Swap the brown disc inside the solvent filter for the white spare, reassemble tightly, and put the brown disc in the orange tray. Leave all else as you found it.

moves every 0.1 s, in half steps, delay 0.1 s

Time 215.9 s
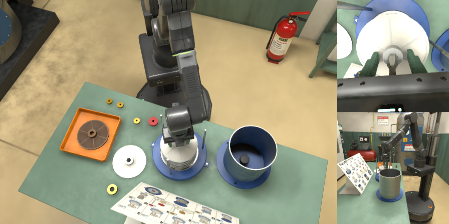C563 R494759345500600500599500515057e496634411

R500466503
R500442503
R498426501
R500414500
R501406502
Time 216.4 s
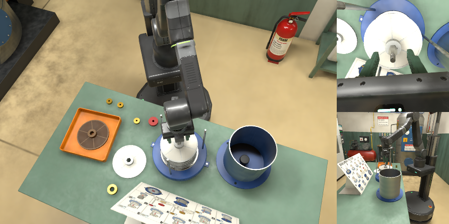C563 R494743346500600500599500515057e494629420

R487418500
R460448497500498500500
R435494494
R421542492
R416574491
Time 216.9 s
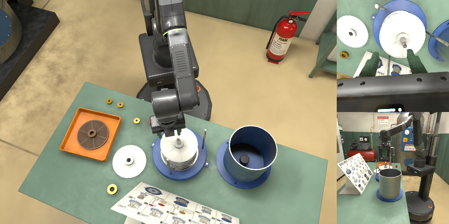C563 R482735344500600500599500516057e489627422

R416582491500498500500
R416580491
R414578493
R415578494
R415578494
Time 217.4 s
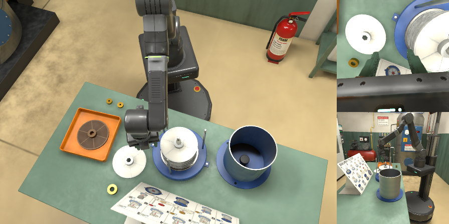C563 R458757341501600500599499517057e479636406

R417578493498498501500
R421574492
R435560494
R453542498
R474524499
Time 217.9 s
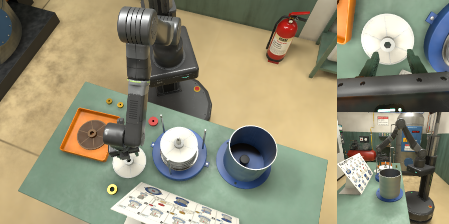C563 R439775339501600500598499518057e468647394

R490508500
hold
hold
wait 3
R504498502
hold
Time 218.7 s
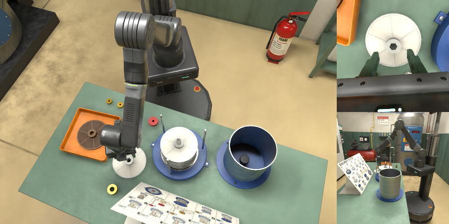C563 R438777339500600500598500518057e467648393

hold
hold
R502518503
R502538503
R501548502
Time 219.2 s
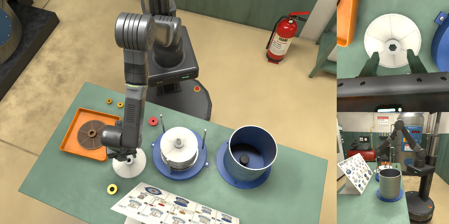C563 R438781339500600500598500518057e467651391

R500548503
R500540503
R501528502
R501514502
hold
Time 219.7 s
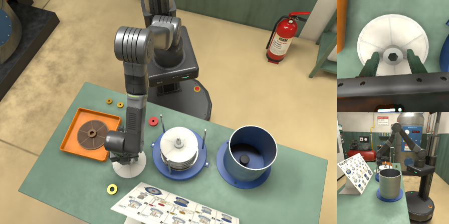C563 R438790339501600500598500518057e465656386

hold
R502498503500500500467
hold
R501498502
hold
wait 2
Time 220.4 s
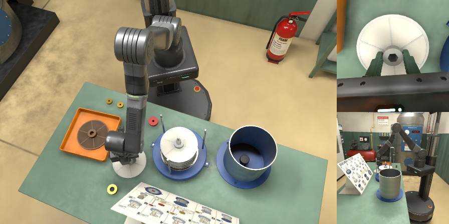C563 R438790339501600500598499518040e465656386

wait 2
R501472502
R504444502
R519412505
R536392505
R548380506
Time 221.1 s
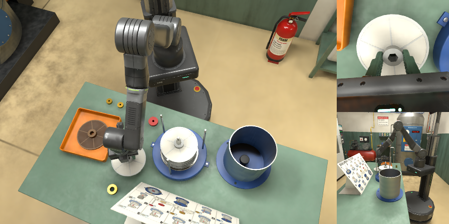C563 R441777339500600500598500518040e470646395

R552380508501502502500
R553382507
R553382507
R553382507
R556382508500502497500
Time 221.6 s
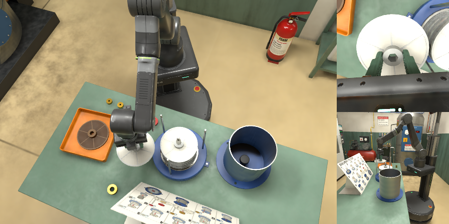C563 R454745341499600500599501517040e479631415

R566390508
R580408509500502500500
R602450512
R617492514
R614530514502502499500
